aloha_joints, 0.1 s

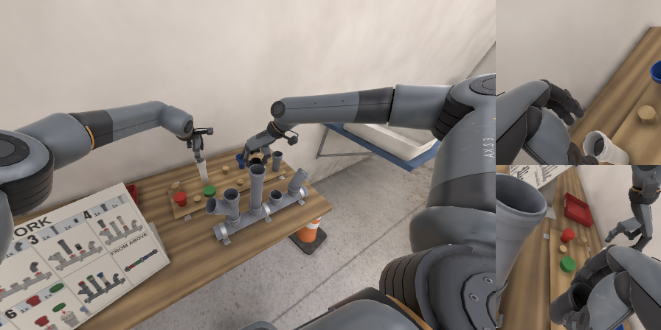R joints 97 81 -102 104 132 -44 -46, 575 -218 194, 0 0 -100, 37 93 0, 32, tips 15 23 123, 26 70 124, 6 71 124, -13 42 57. L joints 101 26 -109 47 -76 43 -148, 735 -22 182, 0 1 -100, -98 19 0, 56, tips 17 -11 124, 27 -83 125, 6 -83 125, -13 -40 66. Torso joints 651. Base. Head -19 41. Camera 130 -28 614, 71 -25 -66, -33 -94 0
[1.758, 0.456, -1.897, 0.814, -1.324, 0.742, -2.576, 0.58, 0.017, -0.011, 0.124, 0.027, -0.083, 0.125, 0.006, -0.083, 0.125, -0.013, -0.040, 0.066, 1.701, 1.413, -1.775, 1.813, 2.309, -0.766, -0.795, 0.33, 0.015, 0.023, 0.123, 0.026, 0.070, 0.124, 0.006, 0.071, 0.124, -0.013, 0.042, 0.057, 0.651, 0.000, 0.000, 0.000, -0.338, 0.723]

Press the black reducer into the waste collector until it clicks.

[1.758, 0.456, -1.898, 0.814, -1.325, 0.741, -2.574, 0.58, 0.017, -0.011, 0.124, 0.027, -0.083, 0.125, 0.006, -0.083, 0.125, -0.013, -0.040, 0.067, 1.734, 1.584, -1.810, 1.981, 2.286, -0.776, -0.794, 0.18, 0.022, 0.066, 0.104, 0.024, 0.046, 0.116, 0.006, 0.049, 0.115, -0.013, 0.041, 0.058, 0.651, 0.000, 0.000, 0.000, -0.338, 0.723]
